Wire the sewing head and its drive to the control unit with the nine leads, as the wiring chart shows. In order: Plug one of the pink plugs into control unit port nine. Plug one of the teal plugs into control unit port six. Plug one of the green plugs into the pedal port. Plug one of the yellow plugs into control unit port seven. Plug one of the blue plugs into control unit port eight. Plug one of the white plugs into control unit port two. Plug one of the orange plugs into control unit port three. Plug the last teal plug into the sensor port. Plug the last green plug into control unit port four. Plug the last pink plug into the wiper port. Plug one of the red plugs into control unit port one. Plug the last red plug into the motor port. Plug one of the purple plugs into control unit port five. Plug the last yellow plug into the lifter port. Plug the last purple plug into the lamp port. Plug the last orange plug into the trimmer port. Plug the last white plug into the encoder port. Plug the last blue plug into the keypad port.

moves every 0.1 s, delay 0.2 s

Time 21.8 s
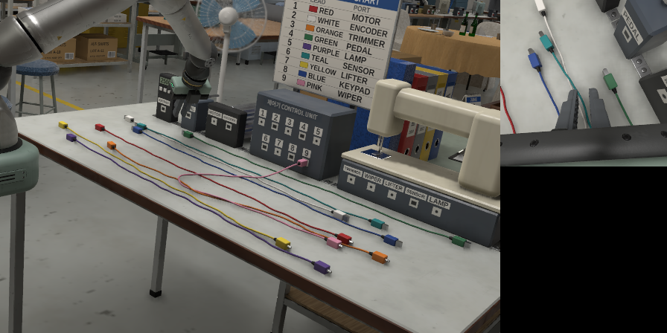C519 R458620711473587541583500555014e440524618

R460504526500483501500
R467511521500485500500
R476516514500487500500
R488511507500493500500
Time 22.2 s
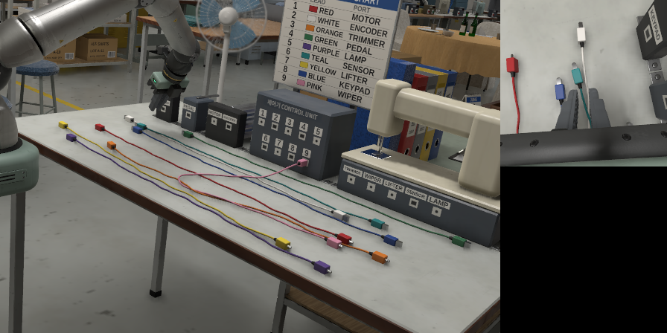C519 R437623723461587531564500577014e436530628

hold
R500499499501500500500
hold
hold
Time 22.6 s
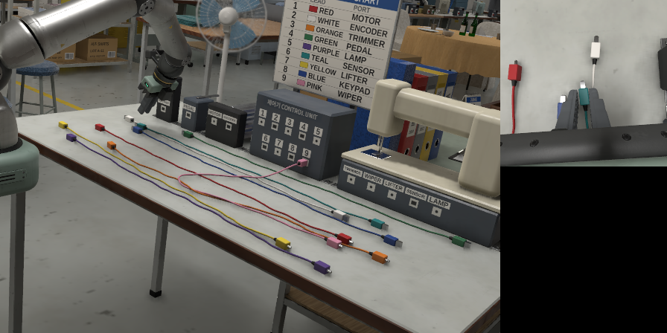C519 R434626725460587529558500581014e436532631

R498508502506499495500
R497515504512498491500
R497517504514498489500
R498516504513498489500
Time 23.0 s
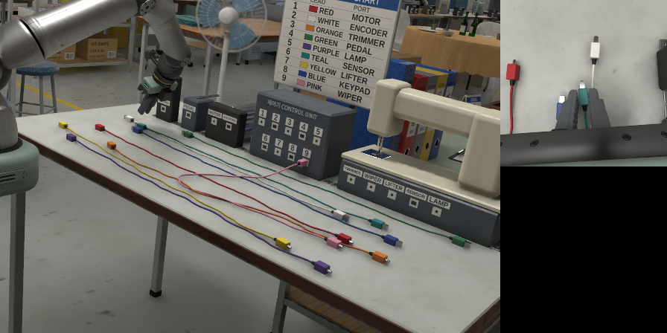C519 R433629725463586535557492582014e437532629

R498511503508499494500
R499506500503500498500
R497503497
R495504493
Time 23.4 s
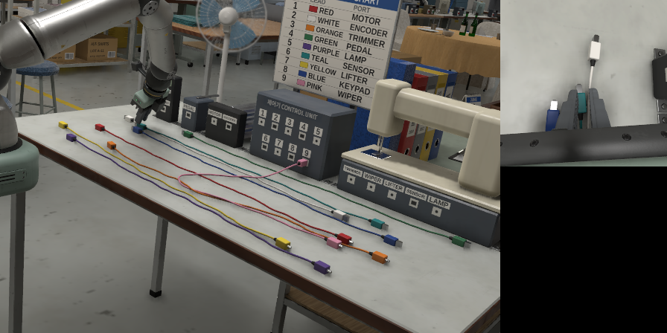C519 R433634727472583548554473580014e440532626

R493503491
R491502489
R492502490
R494502491
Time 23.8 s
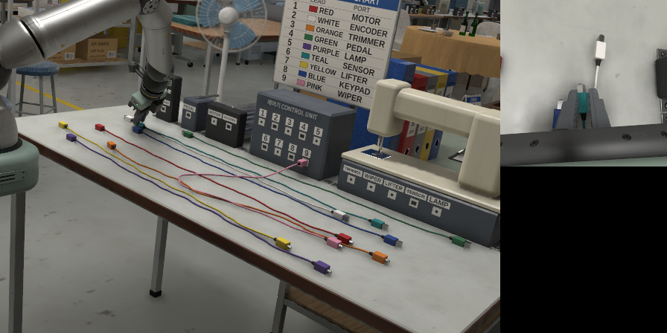C519 R430635723472583548553472580014e440530624

R497498495
R499493499499500501514
R503493501494500505500
R506494502488500509500
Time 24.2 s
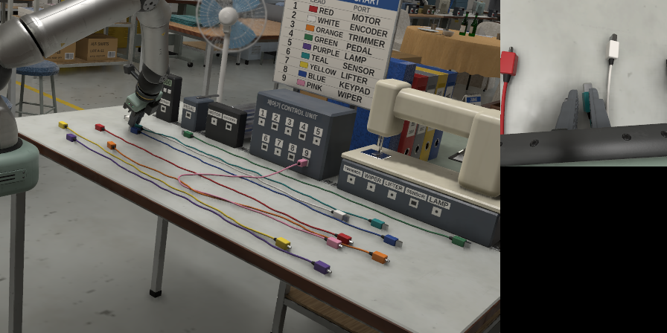C519 R428634720472583547554473580027e440528622

R508494502485500511500
R507494502486500510500
R504497501492500506500
hold
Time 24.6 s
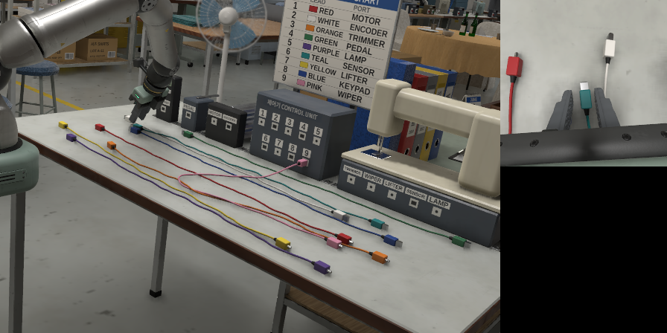C519 R431631721461586532556494583028e438532629

hold
hold
R501505501500499500497
R501511502500498500500
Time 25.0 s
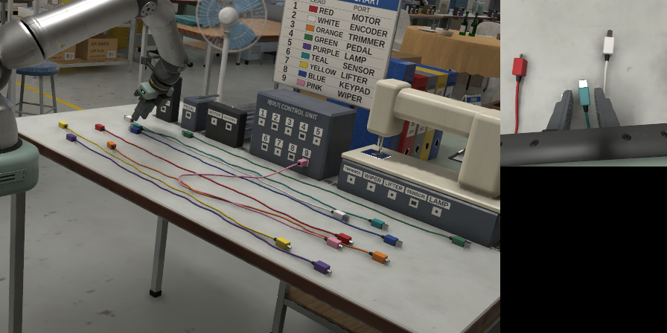C519 R431631721458587528556500583028e437533630

R501515501
R501514500500499500497
R500509500
R500504501
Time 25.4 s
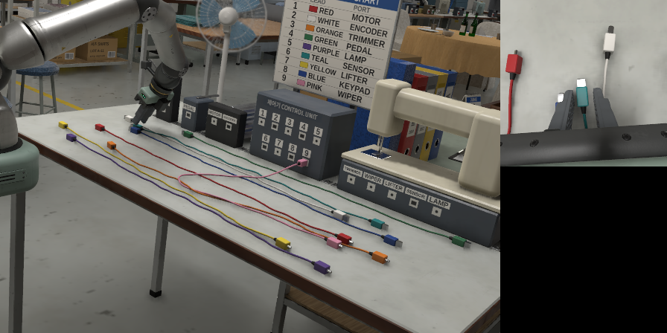C519 R432635722458587527554500584022e439537631

R500501500
hold
R500500500500500500478
hold
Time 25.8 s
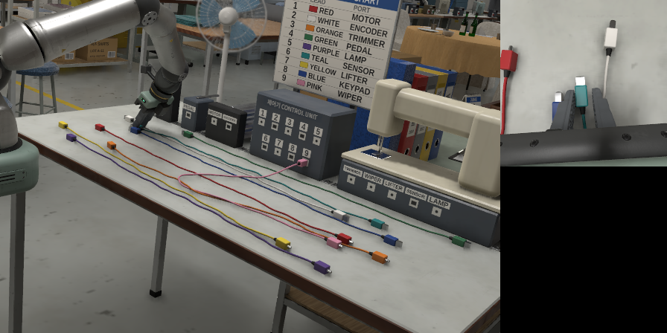C519 R432637722458587527554500584022e439538632

hold
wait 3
R500485499500504500500
R502470496500508500500
R506466485500513500500
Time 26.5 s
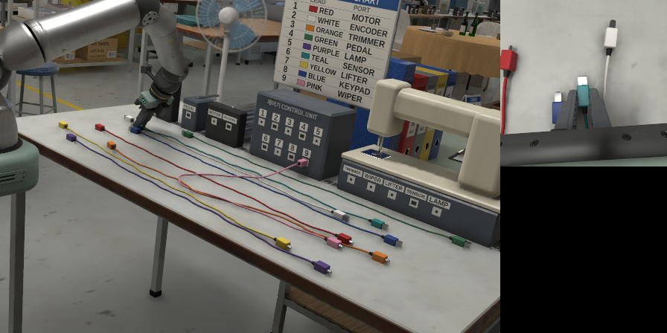C519 R432635722458587528556500583015e438536631

R511472475500517500500e492460472
R514478467500518500500
R515484464500518500500
R516489461500518500500
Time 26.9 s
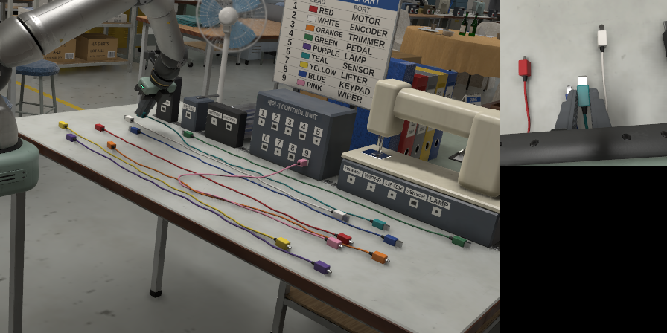C519 R436623714465587536572500570015e436519619

R516491461499518500500
R519493462499518501500
R522495463500518500500
R527496465500518500500
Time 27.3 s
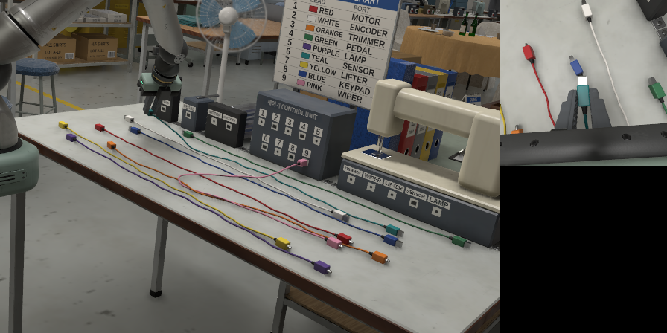C519 R445618695478587545590500544015e433508605

R530497469500518500500
R535499473500518500500
R539500477500518500500
R542501482499519500500
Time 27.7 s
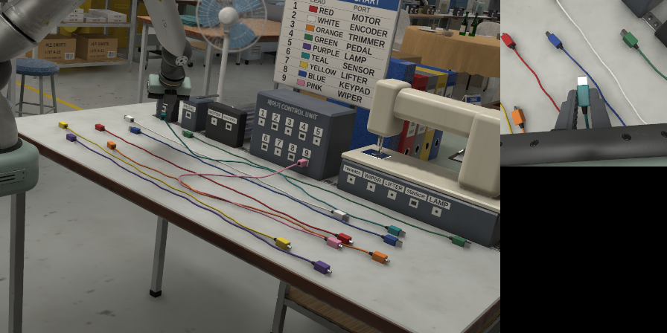C519 R459617682492587549599500517015e433504595

R544502486499519500500
R544503490500518500500
R545504493500518499500
R545504495500519499500
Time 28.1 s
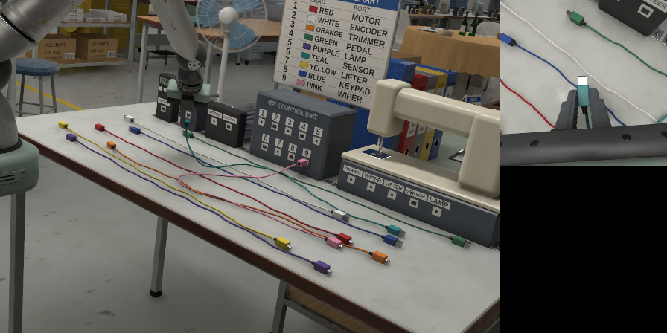C519 R479617676505587549599501488015e434505595

R545504496500519499500
R546506496500518500500
R545508497500518500500
R543511499500519499500
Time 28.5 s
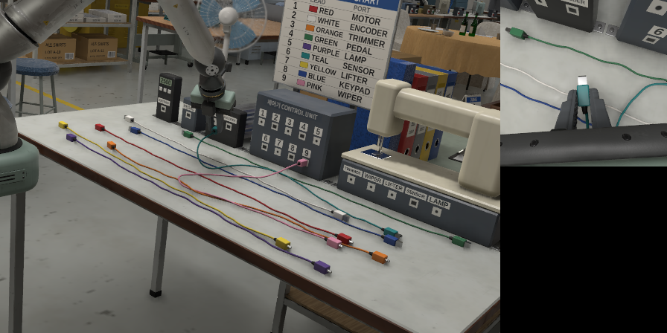C519 R499620675519587546592501461015e437510602

R541514502500518499500
R533519507500514499500
R523521510500509499500
R512513507
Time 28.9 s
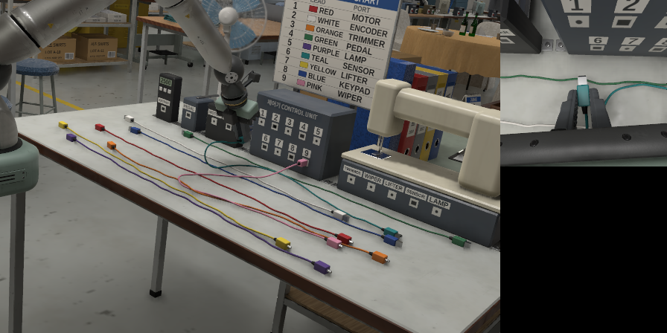C519 R516625676529587540580500440015e440520613

R504504502500501500500
hold
hold
R503501506499500500500
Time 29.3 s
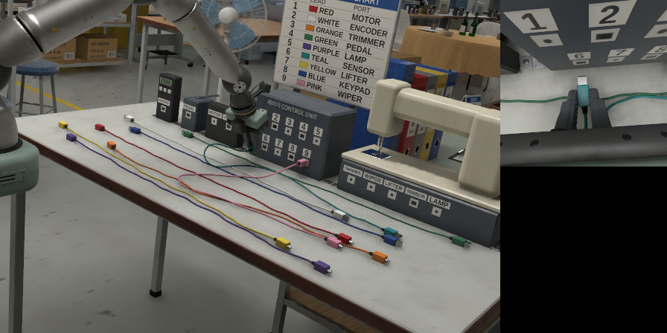C519 R520629679532587538576500436015e441524616

R508501510
R509501510
R507500507
R507500508
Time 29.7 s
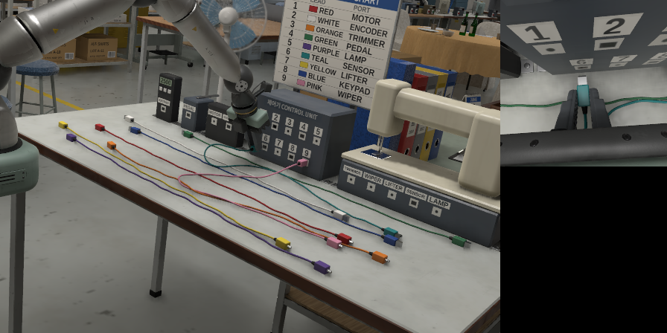C519 R522630682532587537576500436015e441527620

R507500508
R507501509
R507501508
R507501508
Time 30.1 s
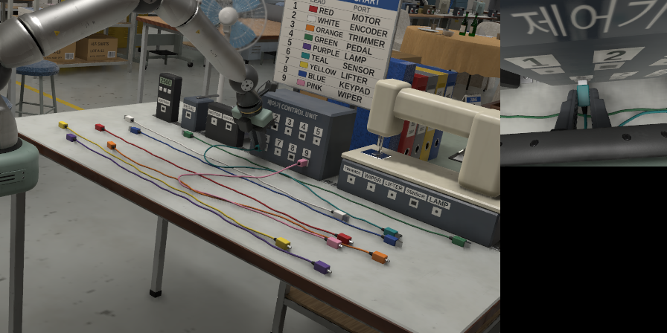C519 R524629684532587537576500436015e442530622

R504501506
hold
hold
R502501503501500499500
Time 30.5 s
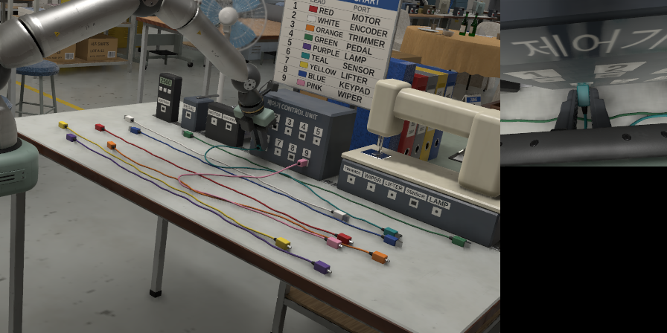C519 R525629685531588537576500436015e442531622

R499501500500500500500
hold
hold
R499501500500500501515
hold
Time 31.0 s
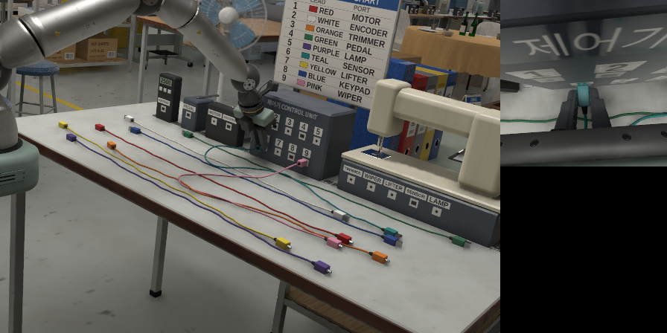C519 R525629685532587537576499435015e442531622

R500500499
R500499499
R499497499
R494487497499498499500
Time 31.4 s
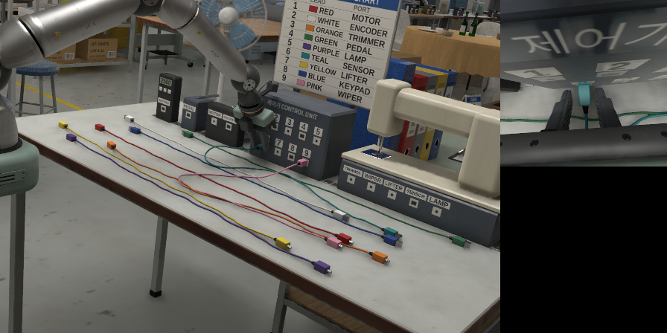C519 R525630685531588537576500435030e442531622

R488477494499495499500
R482478499499490499500
R479485505499485498484e493482491
R476491510498483497500e494486492
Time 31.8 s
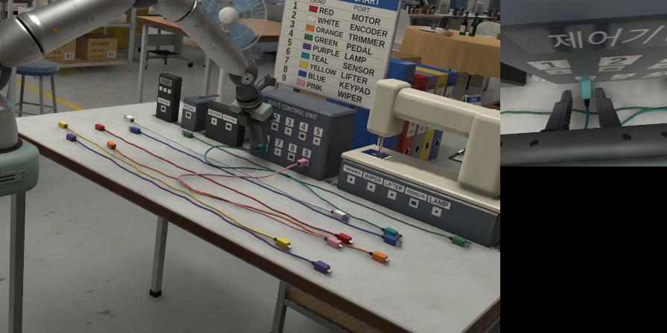C519 R521623683530588538580498440030e439523618

R474494511498482497500e497490491
R476497513499482498500e499493492
R476499514499482498500
R476500515499482497500
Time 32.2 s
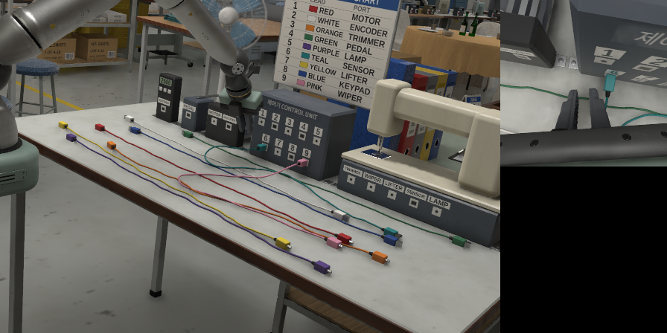C519 R510619687523587543593493463014e437518615

R478500515500482497500
R478500516500482497500
R478501517500482497500
R478501518500483497500
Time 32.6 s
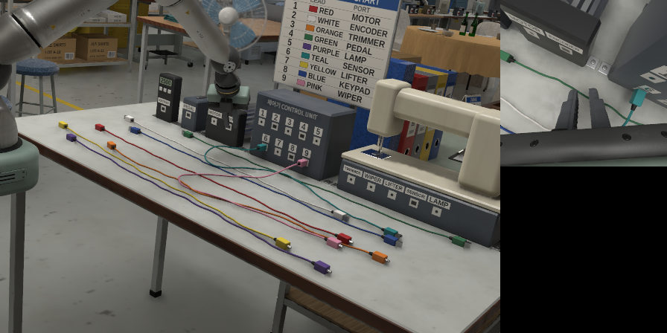C519 R500619693515587547599489490014e438517612

R479501517500483497500
R479500517501482498500
R480500517501482498500
R480501518501483497500
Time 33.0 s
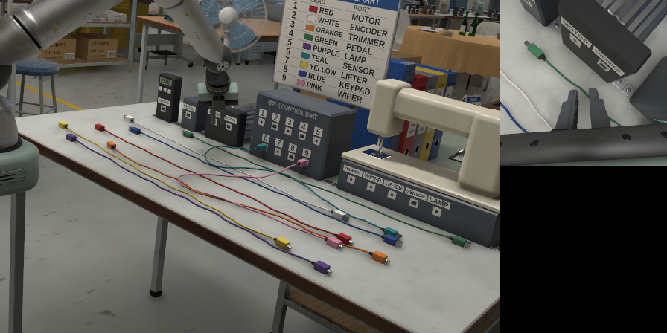C519 R489619700506586550597484517014e440519612

R479501519501482497500
R480501519502482497500
R481502519502482498500
R484502522502482498500
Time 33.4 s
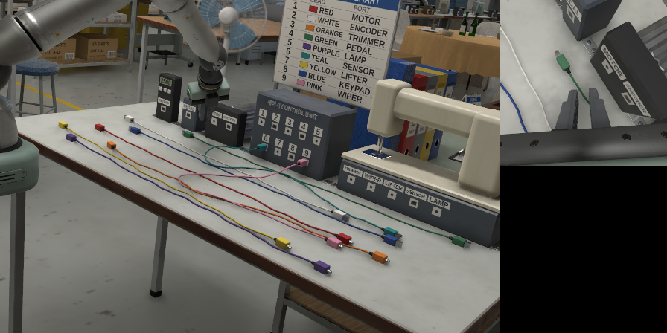C519 R479620709494585552587479545014e442522613

R486505523502483498500
R488511520502483498500
R490514514502483498500
R495510507502490499500
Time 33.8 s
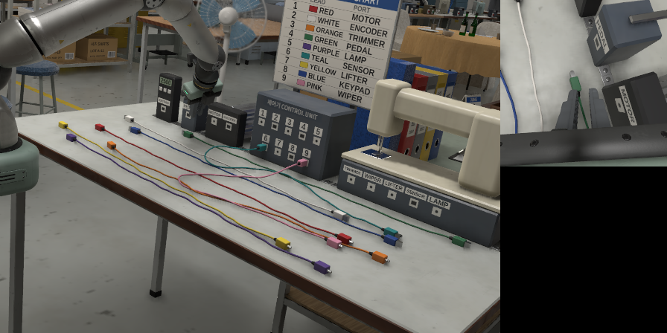C519 R472621717483584552573475564014e445531618

hold
hold
hold
hold
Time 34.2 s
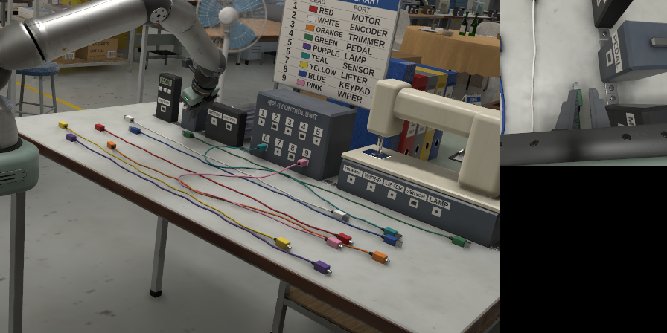C519 R470625720478583551564473572014e446534619

R498517504500498499500
R496533507500497499500
R497527506
R498511501500499500500
R497504497
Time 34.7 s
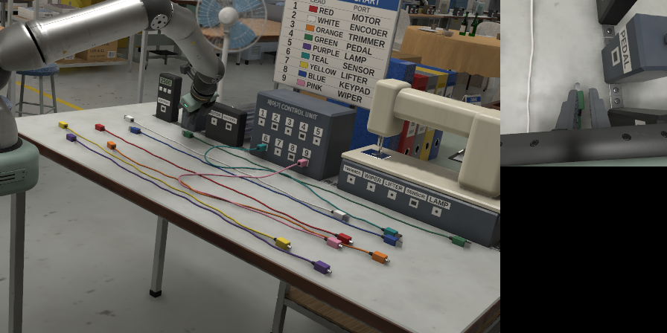C519 R469634722477583550562473574014e447541621

R494504494
R492503491
R491502489
R492502491
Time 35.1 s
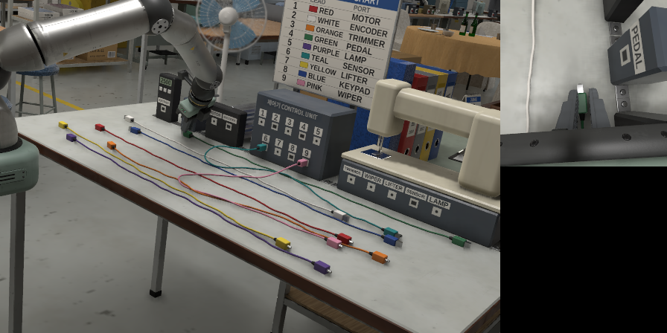C519 R467635719477583550561472574014e448539620

R493502492
R496498496
R499494499499500501514
R503493501494500505500
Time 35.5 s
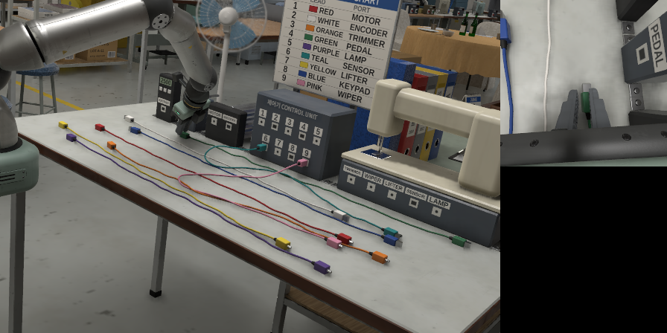C519 R464635716477583550561472574014e448536617

R506494501489500510500
R507494501487500512500
R507494501487500512500
R504496501492500507500
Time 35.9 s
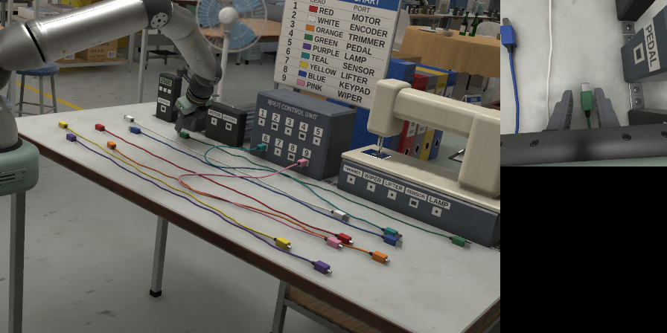C519 R467632716467586538564490576028e446541623

R501499500
hold
hold
R500506501
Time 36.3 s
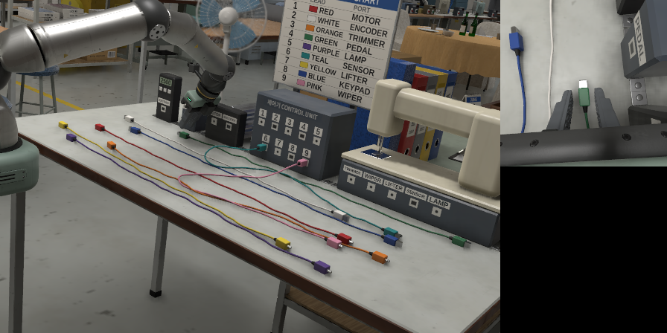C519 R468631716462587532564500577028e445545627

R500511501500499500500
R501516500
R500517500500500500494
R500513500
